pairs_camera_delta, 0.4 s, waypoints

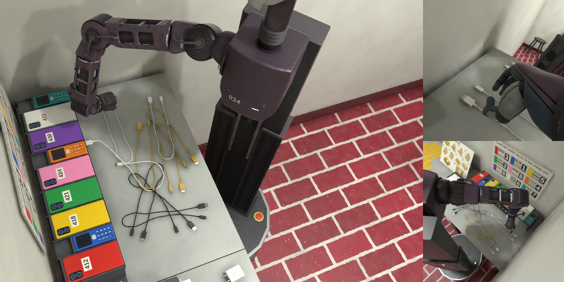R -388 -137 1666, -34 16 93, 84 -40 37, 6, tips 15 26 91, 15 53 92, 6 37 62, -8 34 55, -18 32 50. Base. Camera 1450, 12 -52 -84

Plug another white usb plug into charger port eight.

position x=-4 y=-4 z=+7 rotation rx=+0.4 ry=+0.5 rz=+0.4 grip=+3 thumb thumb_x=-1 thumb_y=-4 thumb_z=+0 index index_x=-1 index_y=+4 index_z=+0 middle middle_x=+0 middle_y=+0 middle_z=+0 little little_x=+0 little_y=+0 little_z=-1 | base forward=+0 left=+0 turn_left=+0.0
